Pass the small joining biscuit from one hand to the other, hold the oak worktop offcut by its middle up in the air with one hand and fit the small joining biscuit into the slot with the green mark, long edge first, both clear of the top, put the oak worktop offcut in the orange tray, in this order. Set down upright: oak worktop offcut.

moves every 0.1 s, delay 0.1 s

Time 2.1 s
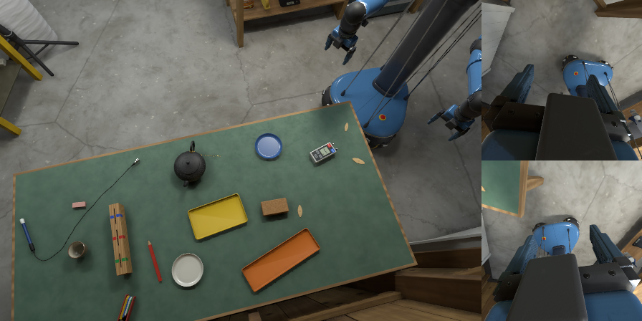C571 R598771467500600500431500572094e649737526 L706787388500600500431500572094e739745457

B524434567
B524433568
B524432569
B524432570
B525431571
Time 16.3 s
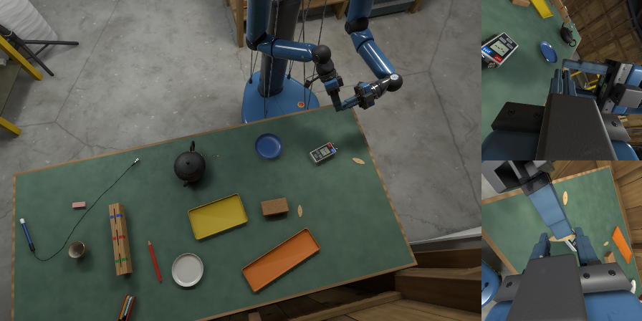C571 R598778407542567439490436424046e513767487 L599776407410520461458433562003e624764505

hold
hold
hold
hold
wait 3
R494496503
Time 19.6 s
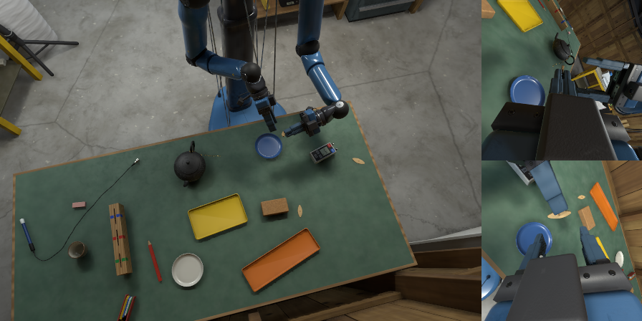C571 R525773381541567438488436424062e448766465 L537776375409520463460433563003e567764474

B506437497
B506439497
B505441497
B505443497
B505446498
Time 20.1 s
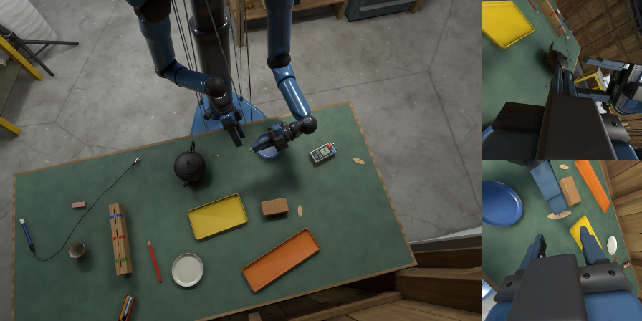C571 R493773365540567437487436424062e416766450 L504776359409520464460433563003e536764457

B505451498
B504455498
B504459498
B503465498
B502471498
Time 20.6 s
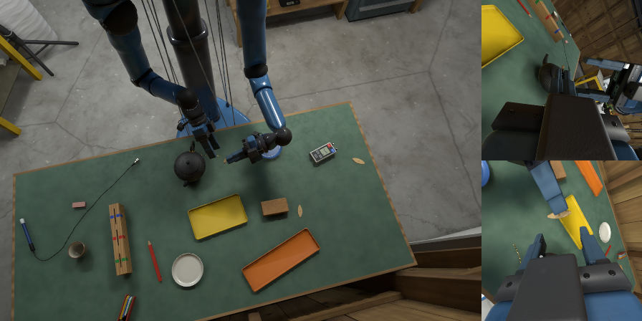C571 R469773354540567437487436424062e392766439 L480776347409520465461433563003e511764445

B502477499
B502483499
B501490499
hold
hold
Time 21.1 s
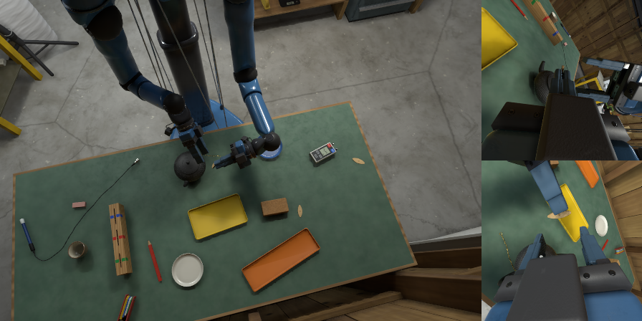C571 R459773349540567437486436424062e381766434 L470776343408521466461433564003e501764440

hold
hold
hold
hold
R490501493502503499503 L501499498498502497500
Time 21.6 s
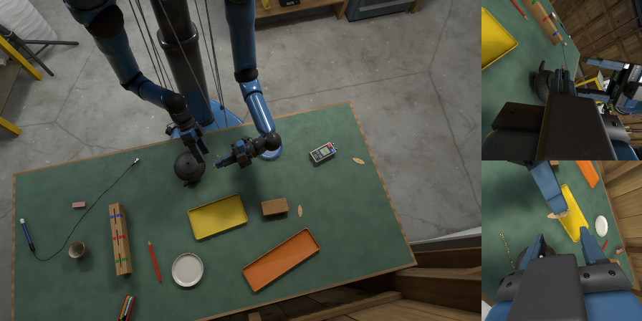C571 R460773350539567437487436424062e381766434 L471776343408520465461433564003e501764440

R481502486504507498500 L504497497496504493500
R472503480507511497500 L507496495494506490500
R465504475508514497500 L508495493492508487500
R462504472509515497503 L507496492492508486500
R461505472509515497500 L507496492492508486500
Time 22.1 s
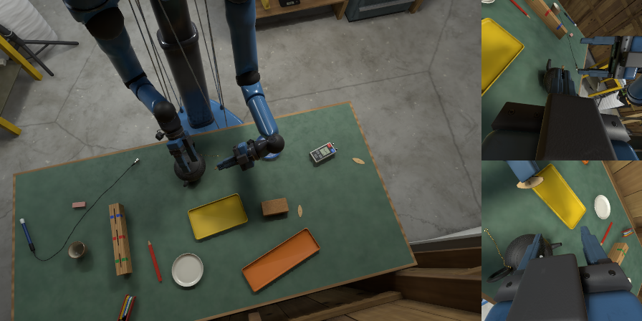C571 R446775340531572438469446422065e384766435 L474774341410533472458448575003e502762434

R460504472509515496500 L508495492492509486500
R460504472509515496500 L508494492491509486500
R461504472509515497500 L508495492491508486500
R462504473509515497500 L509495492492508486500
R461504473509516497500 L509495492492508486500
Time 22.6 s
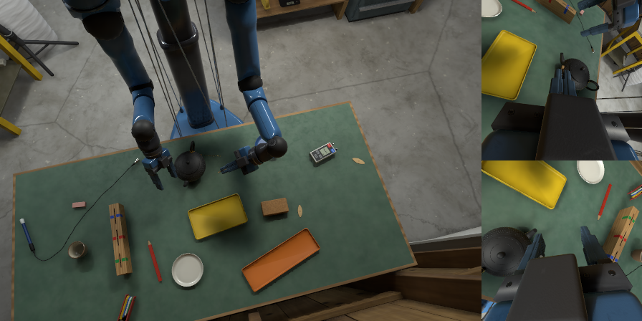C571 R424777324520580444444463426065e392767426 L479772336417552479461473588003e505758424

R461504473509516497500 L508495492492508486500
R461504473509515497500 L508494491492508486500
R461504473509515497500 L509494491491508486500
R462504473509515497500 L509495492491509486500
R462504473509515497500 L510494491492508486500
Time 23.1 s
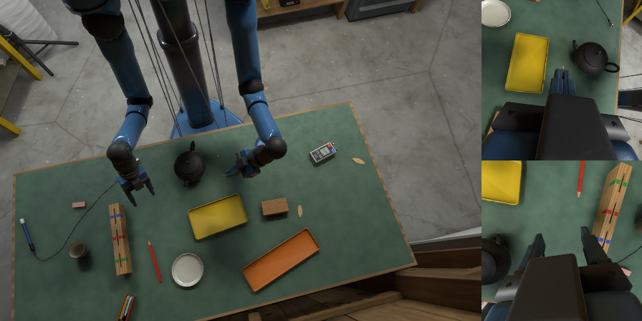C571 R401780309512588455422480441065e393766408 L484769331431569481472498596003e505754416

R462503473509515497500 L510494491492508486500
R462503474509515497500 L509494491491508486500
R462504474509515497500 L509494491491508486500
R463506474508515497500 L510494491490507486500
R467514477507513497500 L510494490491507486500
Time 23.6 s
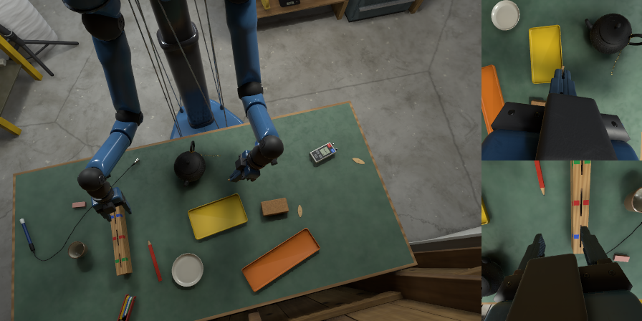C571 R380782294507595469407495464065e387759387 L489766326448582478489520597003e505751410

R473523481506511497500 L510493490492508486500
R484526489504507499500 L509493491492509486500
R494522497 L509494492493508487500
R499512500 L507495494495506490500
R501503501 L505496496497504494500
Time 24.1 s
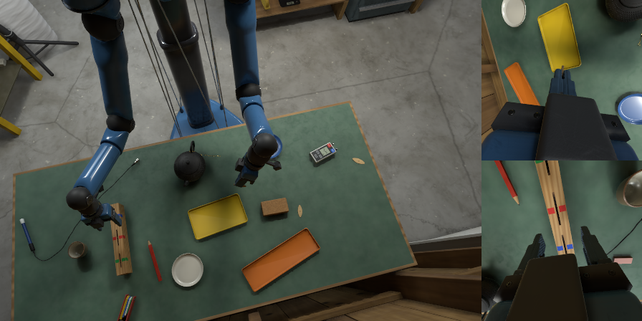C571 R370794287506597476403501477065e382754378 L494763320466589471511534593003e503748407

L503498498498502497500
L501499500499501498500
L500500500
hold
hold
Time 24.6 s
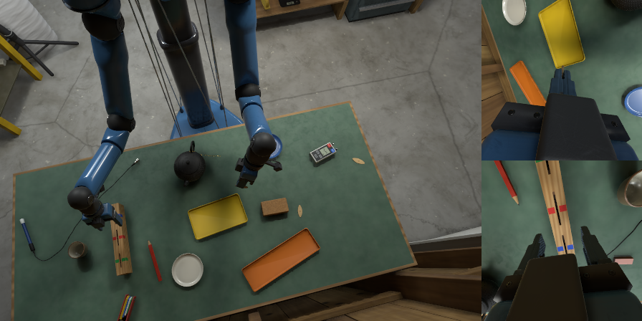C571 R370794287506597475403500477065e383754378 L495762319470590470516536592003e502748406

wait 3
L500499501
hold
hold
R503506491
R506513482500499499500
R508521478500498499500
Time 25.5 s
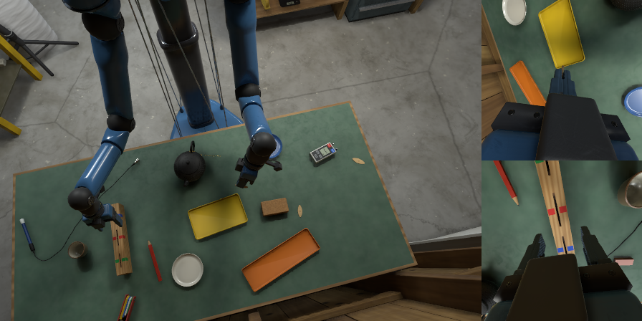C571 R370795286506597475403500477065e383753377 L495762320470590470516536592003e502748406

R508529479499498500500
R505532484
R503530490
R502524494
R501516496
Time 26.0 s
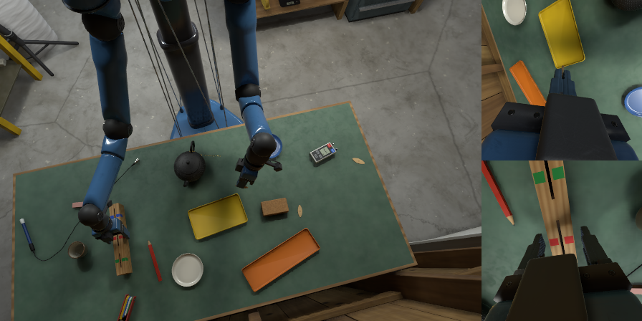C571 R374811276507597475403501474065e383748369 L495762319470590470516536592003e502748406

R501508498
hold
hold
R500500501500500500463
hold
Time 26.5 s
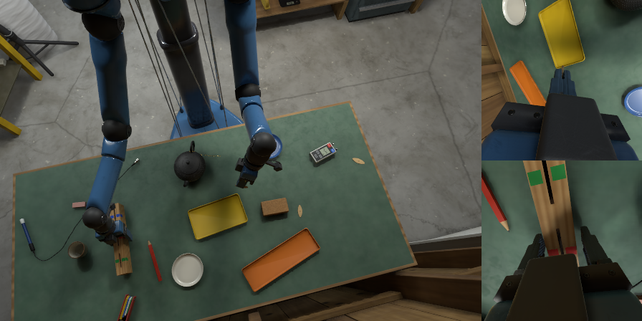C571 R374815275507597475403500474065e383746367 L495762320470590470516536592003e502748406

hold
R499499500
hold
hold
hold
hold
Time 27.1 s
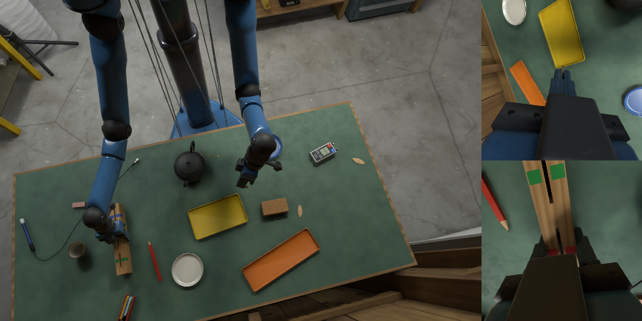C571 R374815275507597475403501474044e383746367 L495762320470590470516536592003e502748406

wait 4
R500486500 L497499499
R500473500 L494499498
R502462500 L492499498
R506457503499497501500 L491498498
R518461508498492502500 L489498496
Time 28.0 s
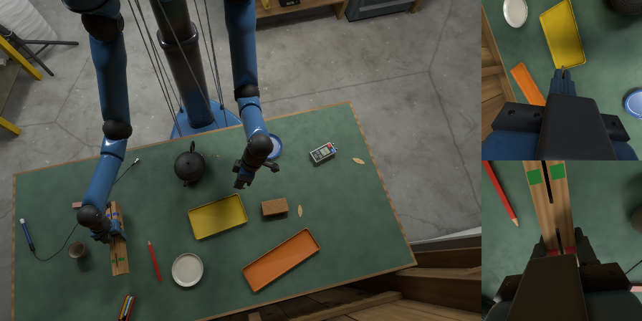C571 R374803275507597475403500474044e383747368 L492762318470590470516536592003e501747406

R530470513497487503500 L487498495
R537481515496484503500 L485498494500500500500
R540490517496483503500 L484497494
R541494518496483504500 L483497494
R540494517496483504500 L482498494501500500500
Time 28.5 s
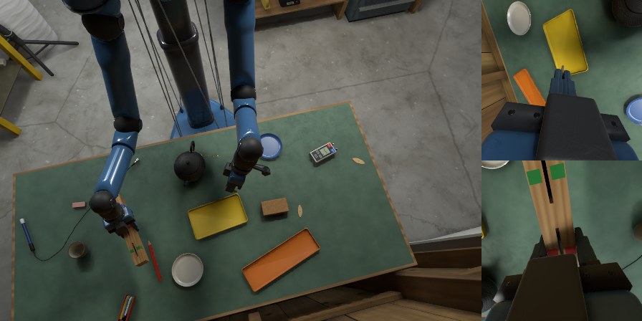C571 R392792282508595471414492449044e390753376 L484761315470590470516536592003e498746403

R540493517496483503500 L484499494
R540493517496483503500 L485500494
R540493518496483504500 L487501495
R540494518496483504500 L489503496
R540494517496483503500 L492504496
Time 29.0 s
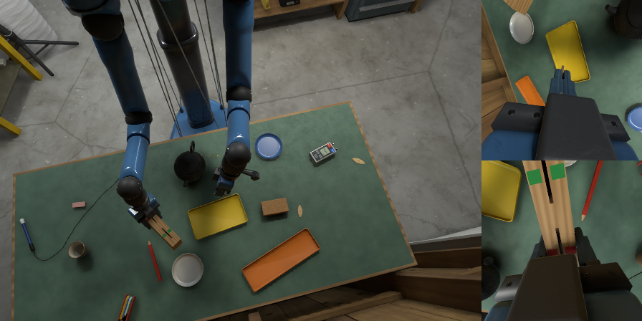C571 R415789291512594466437481425044e397758386 L476761311470591471516535592003e494743400

R540493517496483503500 L493504497
R540493518496483503500 L494504497
R540494518496483503500 L494505497
R539493517496483503500 L494505498
R536494516496484503500 L495506498
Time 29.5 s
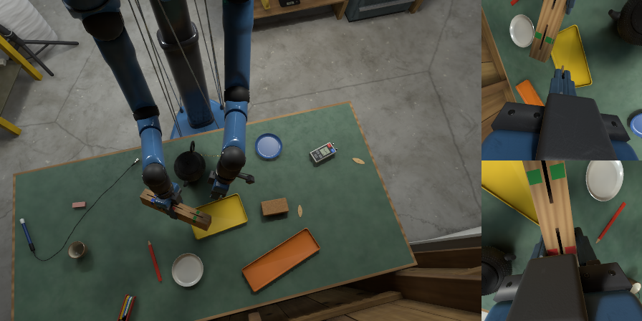C571 R437787300517592464466471410044e403761392 L472764309470591471516535592003e492743400

R528495513497488503500 L496507498
R520496509498492502500 L497507498
R511496505498495500500 L497507499
L496506499
R499498501500500500500 L497505499
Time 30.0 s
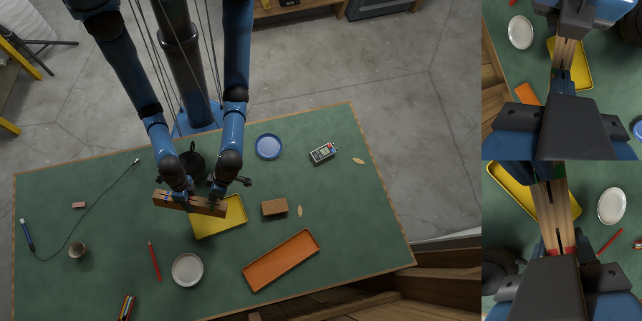C571 R449785305520591463484466407044e406761394 L470768308470591471516535592003e491743400

L498504499
hold
L499500500
hold
hold
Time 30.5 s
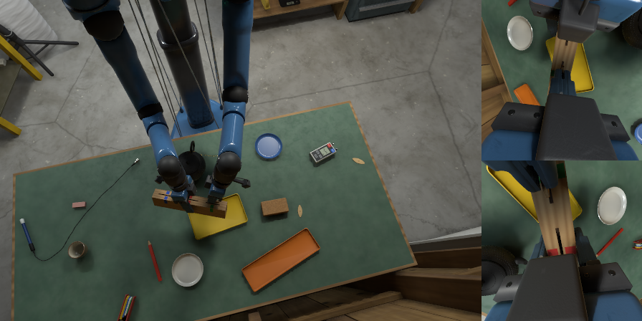C571 R449785305520591463483466407044e406761394 L469770307470591471516535592003e490743400

hold
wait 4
L500501500501501500500
L499503499
R500499501 L499503499
L500501500501500500500
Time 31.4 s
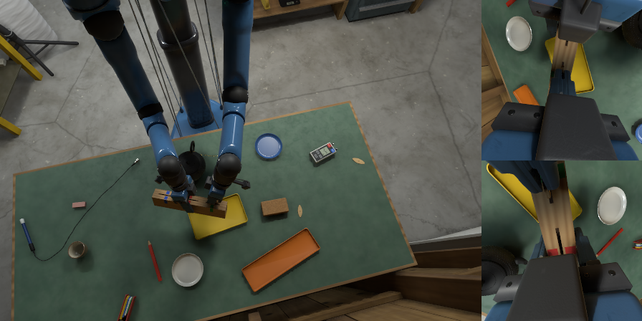C571 R449785305520591463483466407044e406761394 L469771307469591472517534593003e490742399

hold
L500499501500500500500
hold
hold
L500500501
L500501501499500500500
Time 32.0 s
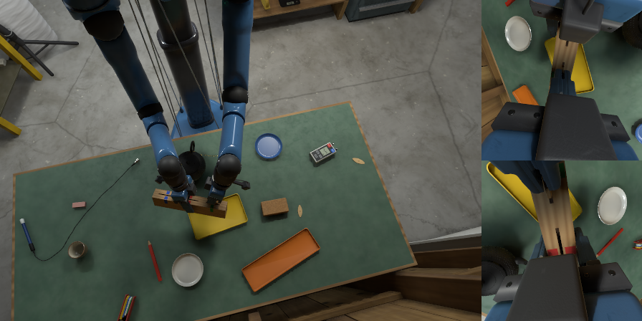C571 R449785305520591463483466407044e406761394 L469771307469591473517533593003e490742399

hold
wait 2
L499500500
L499502500
L499503500
L500502500
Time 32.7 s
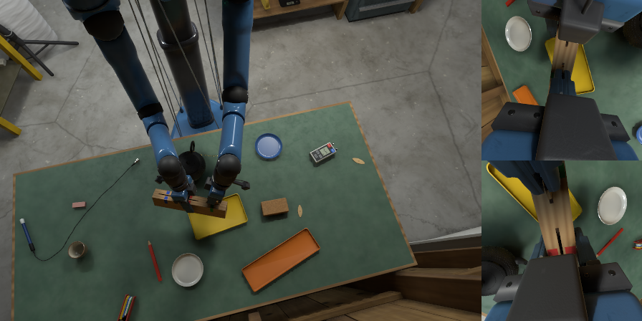C571 R449785305520591463483466407044e406761394 L468772307469591472517534592003e490742399

L500501500
R500497501 L500500500
hold
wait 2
L500500500
L500502500500501501500
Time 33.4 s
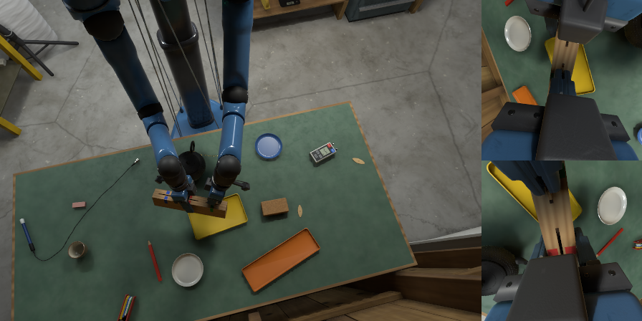C571 R449785305520591463483466407044e406761394 L468773306469591472517534592003e490742399

L500502500
L500502500
L500501500
hold
hold
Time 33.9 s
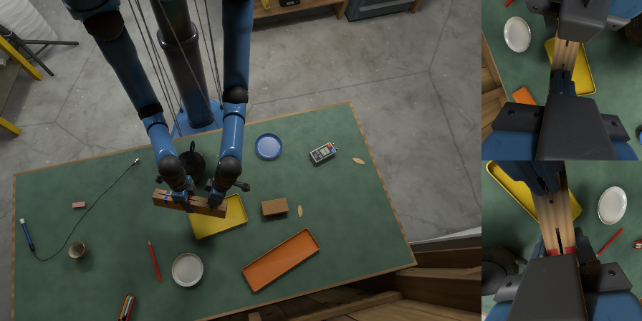C571 R449785305519591463483466407044e406761394 L468774306468591473517534592003e491742399

L500500501500500500515
hold
hold
hold
hold
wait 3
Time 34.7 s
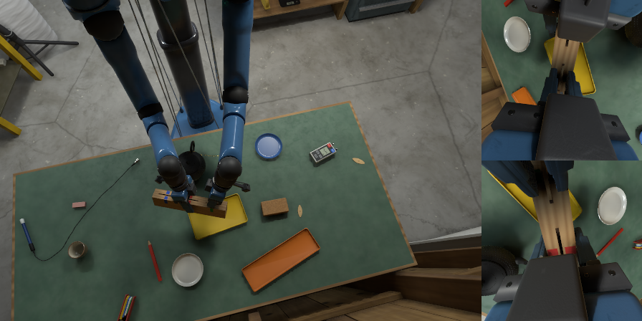C571 R449785305520591463483466407044e406761394 L468774306468591473517534592018e491742399

L505490504
L513481507
L526480510
L538483512
L544486513
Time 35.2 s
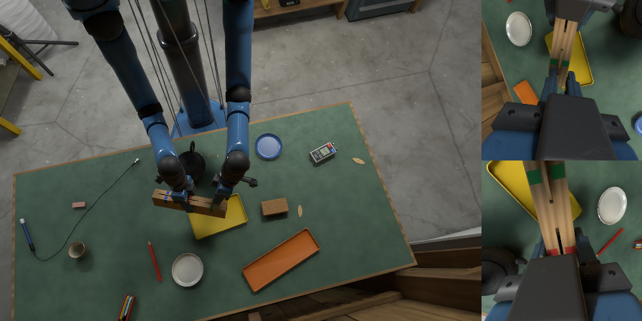C571 R449785305520591463483466407044e406761394 L477767309468591472517534592018e493743400

L545489512
L536492510500500500500
L523495507
L512497504
L505498502
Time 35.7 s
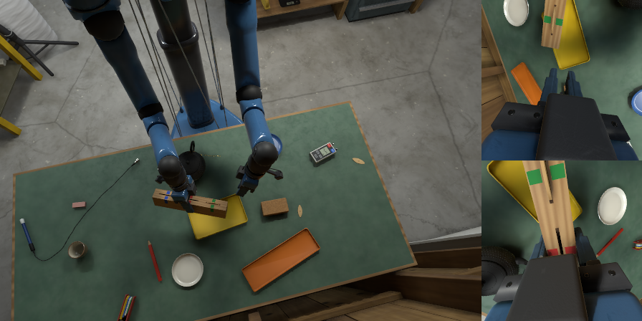C571 R449785305520591463483466407044e406761394 L496763314468591472517534592018e503744402

hold
hold
hold
B500503504
B500509516
B500518531
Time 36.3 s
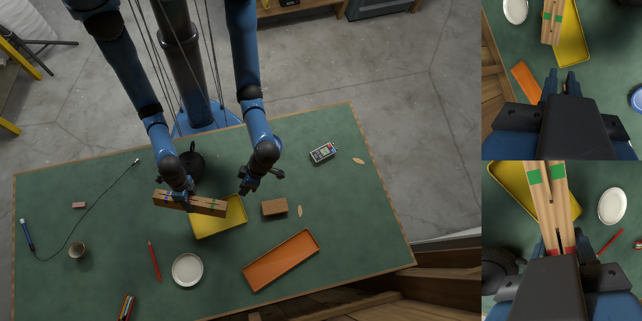C571 R450785305520591463484466407044e407761394 L497762314469591472517534592018e504744402

B499526546
B498533557
B498536564
B498537566
B498536564
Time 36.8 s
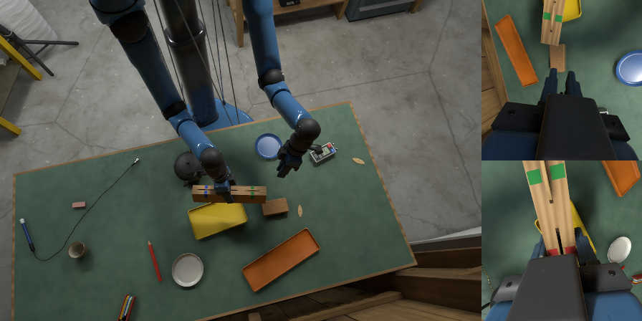C571 R493786317526591468501466406044e433761397 L538763334474591467500534594018e528744422

B499532557
B499525546
B499517532
B500508516
B502502507
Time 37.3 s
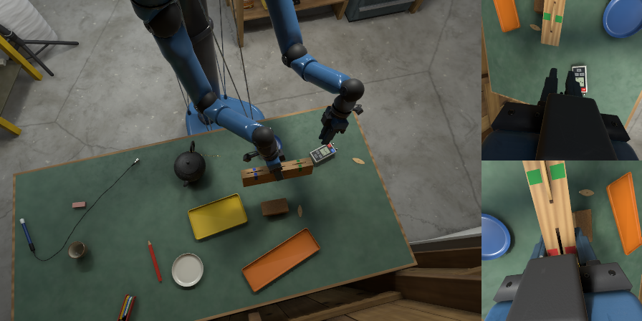C571 R535785338532591473520466408044e461761404 L576762365481590462481534592018e548744448

B506502510
B511504520
B516506530
B520509538
B524511545
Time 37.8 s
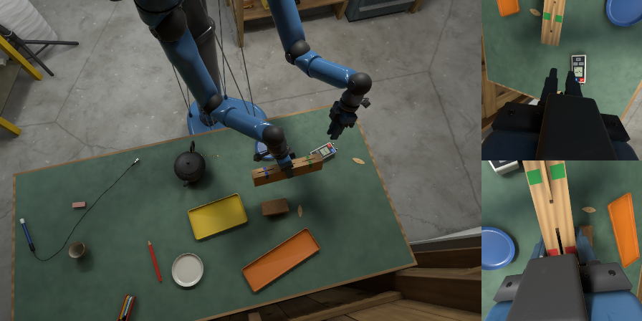C571 R547785341535591476526466409044e470761402 L585762369484591461475534591018e554744451

B527512551
B528513556
B529514559
B531513560
B531513560
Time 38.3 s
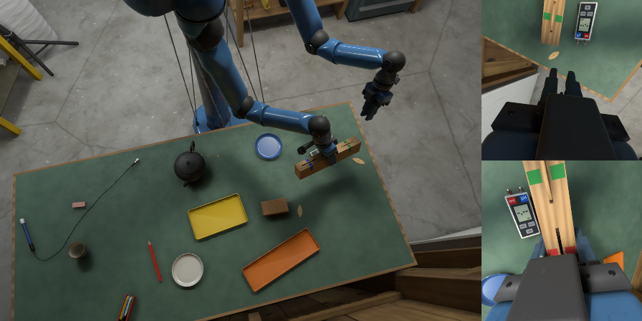C571 R589785355538591483544466417044e501761400 L622762391492591459457534584018e574744465

B529513558
B527513554
B525511549
B522509543
B518507535
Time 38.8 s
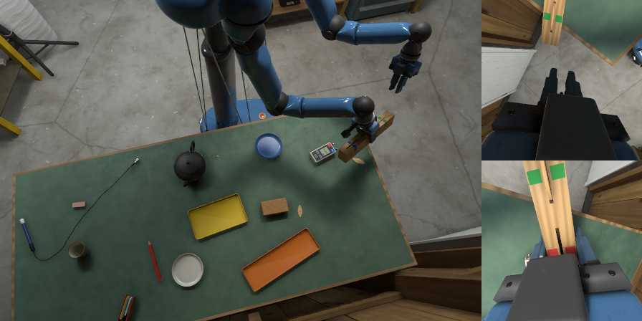C571 R630786380541591492561466428044e533761404 L654763422501591458440534572018e590744483

B514506526
B509504516
B503501507
hold
hold
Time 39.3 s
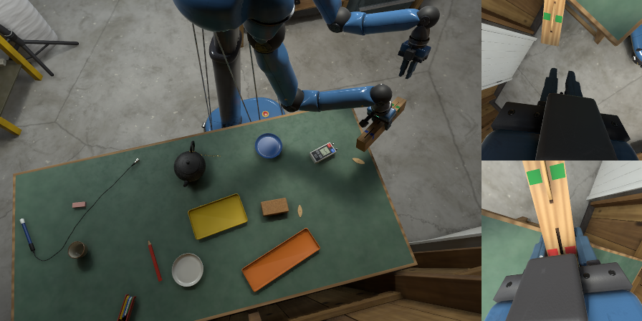C571 R644786392541591495567466434044e546761407 L664763436504591458434534567018e596744491

hold
hold
hold
R496499495501504500500
R489498488502509500500
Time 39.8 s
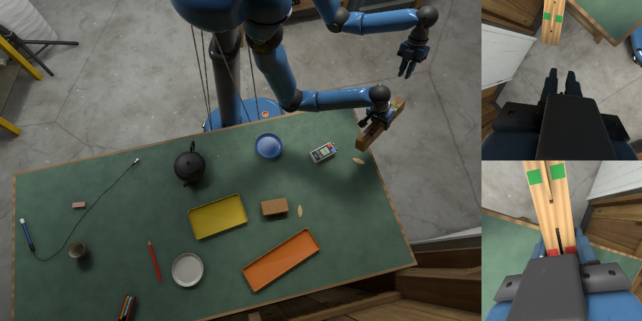C571 R643785392541591495567466433044e546761407 L663762436505591458434534567018e595744491

R484497482502513500500
R480497478503515501500
R479498476503516501500
R480498475503517501500
R480499476503518501500
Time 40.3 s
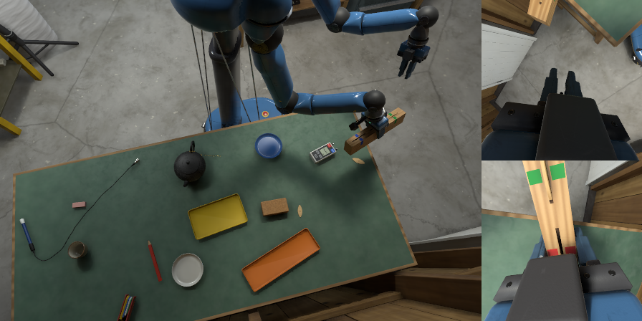C571 R635785381539592490548471417044e541763406 L663762435505591458434534567018e595744491

R480499476503517501500
R480498476503517500500
R479498476503517500500
R479498476503517500500
R480498476503517500500
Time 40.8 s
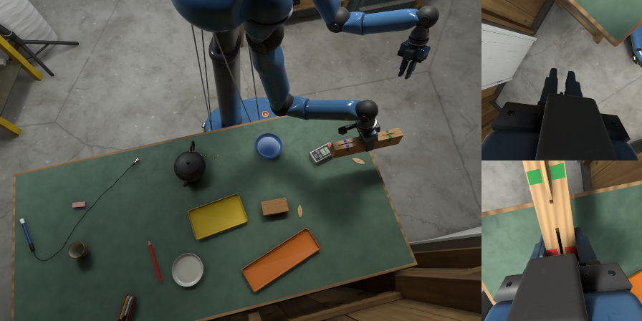C571 R624785368533593484517477404044e536764404 L664762436505591458434534567018e596744491

R480498476503517501500
R480498476503518501500
R480497476502518500500
R479498477502517500500
R479498477503517500500
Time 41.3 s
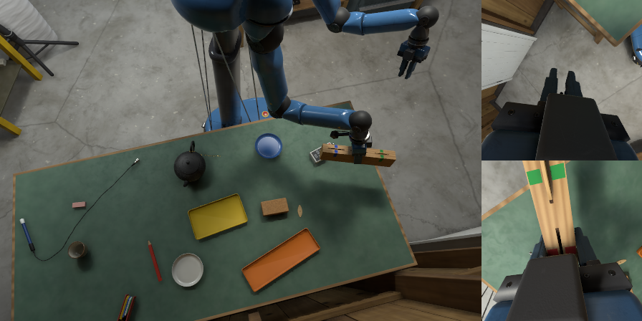C571 R612785354527594479484483403044e534764402 L664762436505591458434534567018e595744491

R479498476503517499500
R479498476502517499500
R480498477502517500500
R480497477502518500500
R480497476501518500500
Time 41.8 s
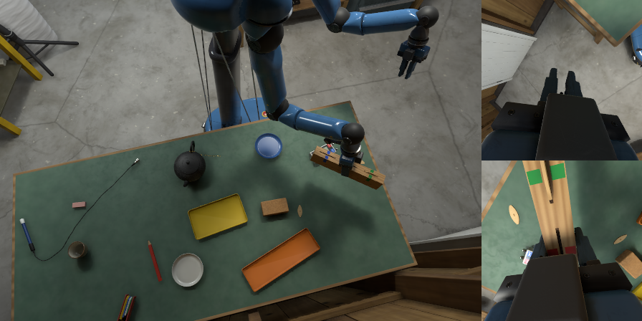C571 R601785340520595476452488413044e532764398 L663762436505591458434534567018e595744491

R479498476501517500500
R479498477502517499500
R479497477502517499500
R480497477501517499500
R480498477501518499500
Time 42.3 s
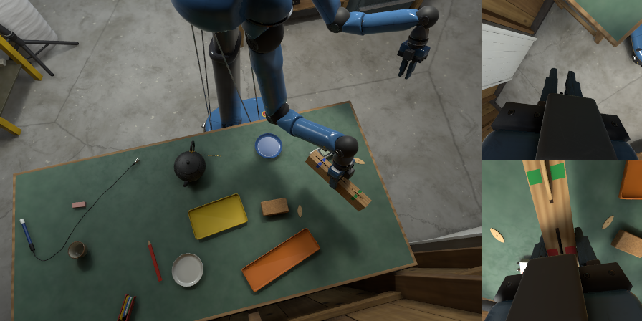C571 R589785327512596474425492434044e532763394 L663762436505591458434534567018e595744491

R480498477501518500500
R480497477501517500500
R479497477501517499500
R479497477500517499500
R479498478500517499500
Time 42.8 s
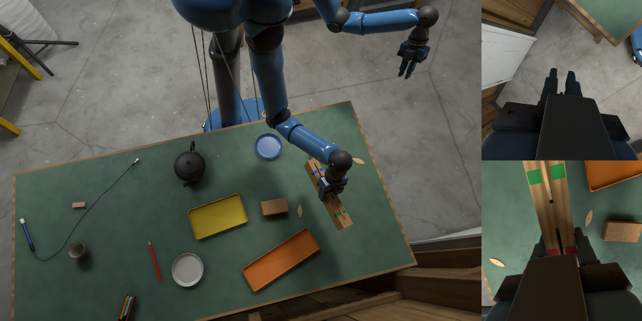C571 R578785314505596474407494463044e532761387 L663762436505591458434534567018e595744491

R480497477501518499500
R480497477501518500500
R480498477500517500500
R480498478500517499500
R480497478500517499500
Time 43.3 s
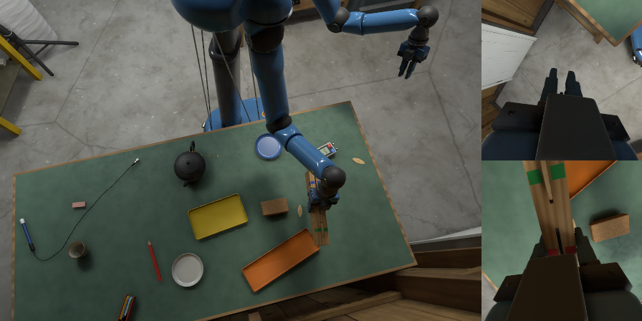C571 R566785301497597475400496497044e532759380 L663762436505591458434534567018e595744491

R479497478499518499500
R479497477499518500500
R480497477500517500500
R481497477500517499500
R480497478499517499500
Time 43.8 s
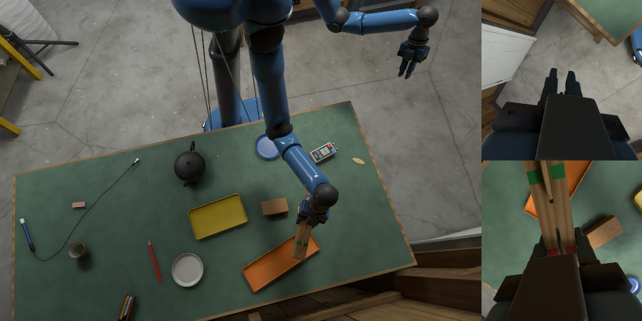C571 R555784288489597478405497531044e531754370 L663762436505591458434534567018e595744491

R480497478499517500500
R480497478499518500500
R480497477499518500500
R480497478499517499500
R480496478499517499500
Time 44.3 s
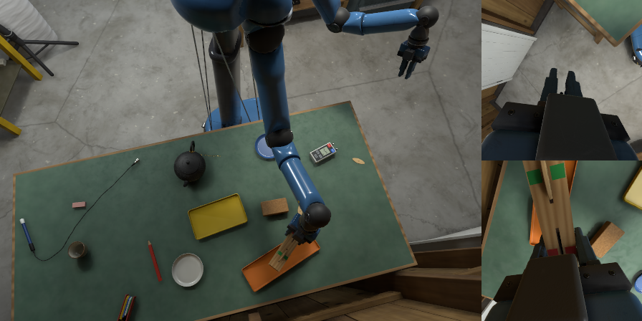C571 R544784274483597482422498562044e530747359 L663762436505591458434534567018e595744491

R480497478498517500500
R481497479499517500500
R482498480499515500500
R487503486499511500500
R493509493499506500500
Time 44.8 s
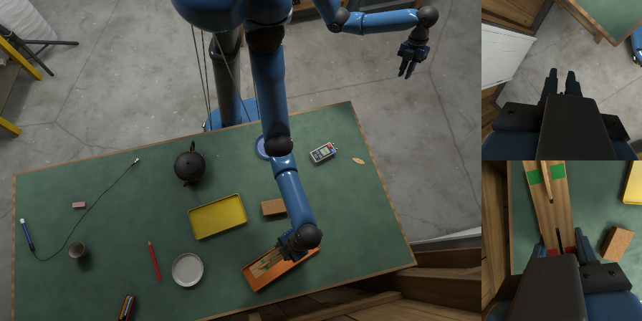C571 R533784262478597487446499584044e528737347 L663762435505591458434534567018e595744491

R498506497
hold
R500498501500500500500
R500498502
R500498501
